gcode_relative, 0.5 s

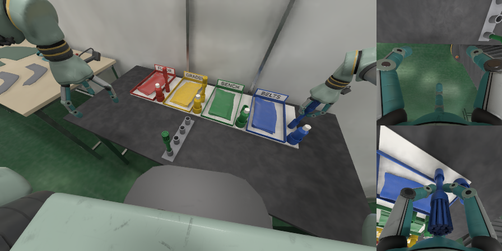R 596 -489 946, 0 0 -100, -97 26 0, 13, tips 0 -15 146, 14 8 146, -10 6 146. L 389 381 1091, 1 0 -100, 26 -96 0, 117, tips 0 67 147, 58 -33 147, -58 -33 147. Base. Head 8 52. Camera 100 11 1385, 61 9 -79, 14 -99 0

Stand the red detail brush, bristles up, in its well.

T1 G91 G1 X-0.2 Y-0.4 Z-11.1 A0.0 B0.0 C0.0 S0.6
T1 M100 (index) 0.1 -1.3 -0.1
T1 M100 (middle) -1.0 0.4 1.2
T2 G91 G1 X0.0 Y0.0 Z0.0 A0.0 B0.0 C0.0 S117.7
